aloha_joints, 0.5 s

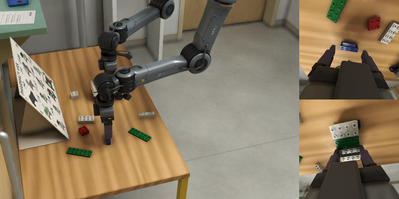R joints 8 -4 -29 82 -17 -90 46, 416 -8 76, 1 1 -100, 0 -100 -1, 62. L joints 11 1 3 77 0 -89 -8, 498 274 66, 0 0 -100, -8 -100 0, 84. Torso joints 518. Base. Camera 751 1492 1183, -26 -74 -62, -95 31 3
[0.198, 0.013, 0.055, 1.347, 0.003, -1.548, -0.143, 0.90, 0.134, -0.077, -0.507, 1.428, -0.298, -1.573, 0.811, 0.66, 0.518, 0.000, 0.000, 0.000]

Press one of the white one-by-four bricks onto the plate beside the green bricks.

[0.199, 0.013, 0.055, 1.333, 0.003, -1.536, -0.143, 0.90, 0.137, -0.078, -0.504, 1.415, -0.297, -1.574, 0.807, 0.53, 0.517, 0.000, 0.000, 0.000]
